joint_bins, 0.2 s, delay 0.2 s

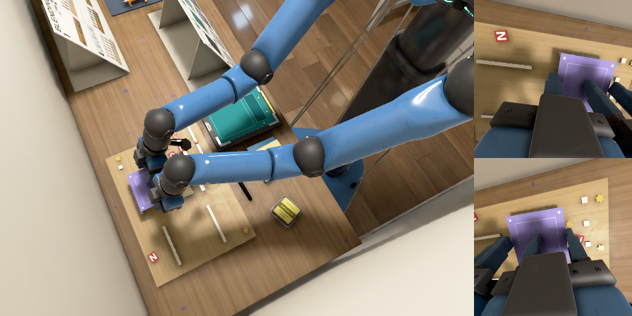R joints -13 36 67 0 -82 13, 705 -72 61, 35 8 -93, 1 -100 -8, 51. L joints -18 39 61 -4 -81 16, 708 32 60, 34 -4 -94, -4 -100 3, 0. Torso joints 663. Base. Camera 686 328 1022, -23 -32 -92, -89 45 6

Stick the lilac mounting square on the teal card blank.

129 107 163 128 115 126 136 119 110 159 125 114 135 1 128 128 128 128
